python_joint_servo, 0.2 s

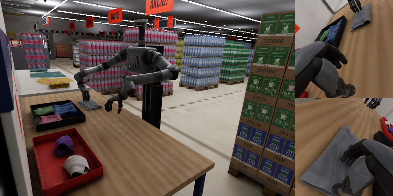R joints 32 52 -41 92 92 -67 -63, 536 -186 41, 0 0 -100, 0 100 0, 57, tips 16 10 124, 27 83 125, 6 84 125, -16 83 121. L joints 9 73 -19 100 109 -53 -58, 514 345 95, 6 -12 -99, -48 87 -13, 52, tips 17 -13 124, 27 -81 125, 6 -81 125, -16 -81 121. Torso joints 703. Base. Camera 1034 1365 537, -59 -75 -29, -79 61 4
right.servo_j([0.558, 0.899, -0.714, 1.612, 1.611, -1.171, -1.096])
right.gripper.move(0.057)
right.move_thumb(0.016, 0.010, 0.124)
right.move_index(0.027, 0.083, 0.125)
right.move_middle(0.006, 0.084, 0.125)
right.move_ring(-0.016, 0.083, 0.121)
left.servo_j([0.152, 1.282, -0.335, 1.753, 1.901, -0.933, -1.004])
left.gripper.move(0.052)
left.move_thumb(0.017, -0.013, 0.124)
left.move_index(0.027, -0.081, 0.125)
left.move_middle(0.006, -0.081, 0.125)
left.move_ring(-0.016, -0.081, 0.121)
torso.move(0.703)
base.move(0.000, 0.000, 0.000)

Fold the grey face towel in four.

right.servo_j([0.559, 0.896, -0.715, 1.608, 1.610, -1.170, -1.098])
right.move_thumb(0.017, 0.010, 0.124)
right.move_ring(-0.016, 0.084, 0.121)
left.move_middle(0.006, -0.080, 0.125)
